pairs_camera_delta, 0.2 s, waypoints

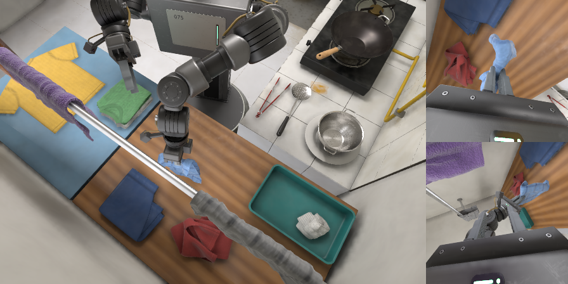R -219 -148 687, 26 96 6, -10 -3 99, 45. L -112 58 820, -6 55 83, 18 -81 55, 8. Base. Camera 1751, -1 -38 -93

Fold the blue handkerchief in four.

R: position x=+0 y=+0 z=+0 | L: position x=-4 y=+10 z=-1 rotation rx=-1.6 ry=+3.9 rz=+8.2 grip=-4 | base forward=+0 left=+0 turn_left=+0.0
